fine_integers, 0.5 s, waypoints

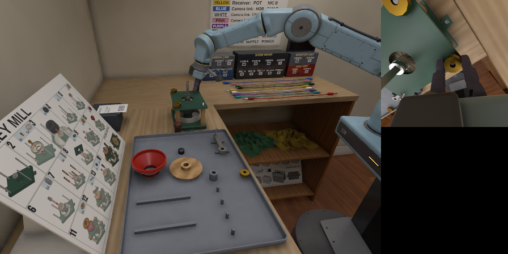R 769 -191 120, 22 -6 -97, -24 -97 0, 25. Camera 710 713 451, 8 -86 -50, -100 -9 0
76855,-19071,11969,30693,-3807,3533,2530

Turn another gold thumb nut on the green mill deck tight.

77707,-19736,11963,25195,-16373,2838,3639
